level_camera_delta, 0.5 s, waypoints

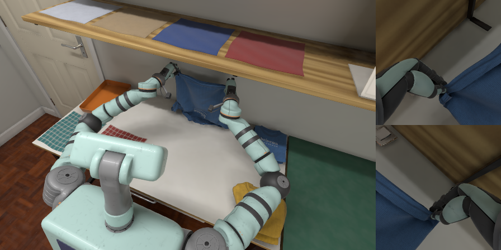R 211 508 724, 16 49 86, 9 -87 48, 0, tips 10 32 104, 18 41 105, 3 43 106. L -23 509 819, 49 49 72, -28 87 -41, 0, tips 12 -33 104, 18 -42 106, 4 -39 105. Base. Camera 1641, 4 74 67, 100 -5 0

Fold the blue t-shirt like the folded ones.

R480540460484500503500t509538476i496474483m501486490 L480540460487500509500t507462475i496528483m501513491 B500500500
